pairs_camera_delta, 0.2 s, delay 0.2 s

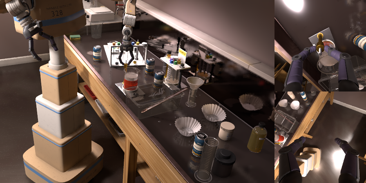R -413 -176 1385, 49 82 29, -54 54 -64, 84, tips 0 -51 146, 0 50 146. L -79 -196 2093, -7 86 51, 100 2 9, 19, tips 0 18 146, 0 -17 146. Base. Camera 1059, 7 -86 -50

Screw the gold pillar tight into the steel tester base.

R: position x=+0 y=+0 z=+0 grip=+1 thumb thumb_x=+0 thumb_y=+0 thumb_z=+0 index index_x=+0 index_y=+0 index_z=+0 | L: position x=+0 y=+0 z=+0 rotation rx=-3.2 ry=+41.3 rz=+24.2 grip=-14 thumb thumb_x=+0 thumb_y=-13 thumb_z=-4 index index_x=+0 index_y=+19 index_z=-8 | base forward=+0 left=+0 turn_left=+0.0
